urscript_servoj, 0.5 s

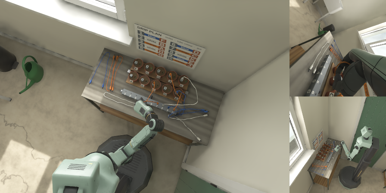R joints 28 4 132 55 -111 -91, 490 -27 164, 53 1 -85, 9 99 7, 0, tips 22 45 129, 25 62 131, 8 52 90, -13 49 80. Torso joints 594. Base. Camera 231 -148 1519, 22 10 -97, 38 -92 0
servoj([0.4862, 0.0622, 2.2970, 0.9514, -1.9288, -1.5839])
rq_move(255)
set_thumb([0.022, 0.045, 0.129])
set_index([0.025, 0.062, 0.131])
set_middle([0.008, 0.052, 0.090])
set_ring([-0.013, 0.049, 0.080])
set_torso([0.594])
set_base([0.000, 0.000, 0.0000])

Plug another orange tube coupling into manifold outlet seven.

servoj([0.5740, 0.1256, 2.2251, 0.9666, -1.9532, -1.6654])
set_thumb([0.022, 0.052, 0.129])
set_index([0.026, 0.059, 0.130])
set_middle([0.007, 0.053, 0.090])
set_ring([-0.013, 0.048, 0.080])
set_base([0.000, 0.000, 0.0001])
